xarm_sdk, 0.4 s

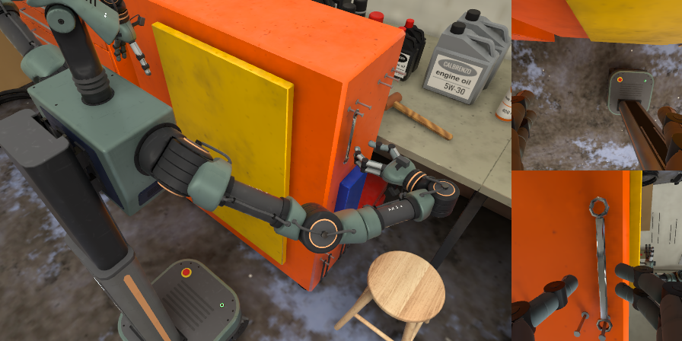R 535 -425 1109, 22 97 -8, -98 22 0, 39, tips 0 -29 145, 12 27 146, -12 27 146. L 329 341 1187, 0 0 -100, 0 -100 0, 126, tips 0 75 145, 12 -74 147, -12 -74 147. Camera -198 -701 1844, 48 46 -74, 66 -75 -4
right.set_servo_cartesian([535.0, -425.4, 1108.5, 179.6, 85.5, -103.2])
right.set_gripper_position(263)
right.move_thumb(0.0, -28.9, 145.4)
right.move_index(11.5, 27.2, 146.4)
right.move_middle(-11.5, 27.2, 146.4)
left.set_servo_cartesian([329.4, 341.4, 1187.2, -179.9, 0.1, 0.0])
left.set_gripper_position(850)
left.move_thumb(0.0, 75.1, 145.4)
left.move_index(11.5, -74.1, 146.5)
left.move_middle(-11.5, -74.1, 146.5)

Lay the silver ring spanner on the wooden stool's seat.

right.set_servo_cartesian([538.5, -386.2, 1117.0, 185.5, 88.8, -95.4])
right.set_gripper_position(179)
right.move_thumb(0.0, -21.6, 145.3)
right.move_index(11.5, 20.4, 146.4)
right.move_middle(-11.5, 20.4, 146.4)
left.set_servo_cartesian([329.5, 342.0, 1187.1, -180.0, 0.0, 0.0])
